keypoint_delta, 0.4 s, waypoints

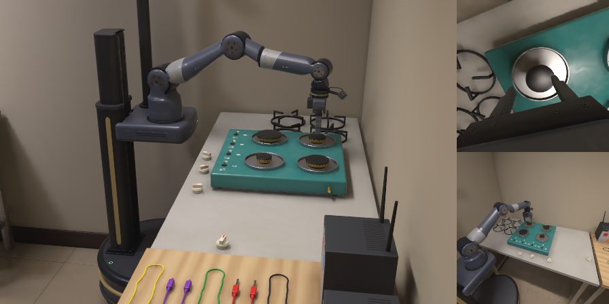R 335 694 1909, 0 100 0, -16 0 -99, 76. Base. Camera 1650, 0 38 92, 100 0 0

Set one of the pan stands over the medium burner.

R513498592497500450503500549 B500500500
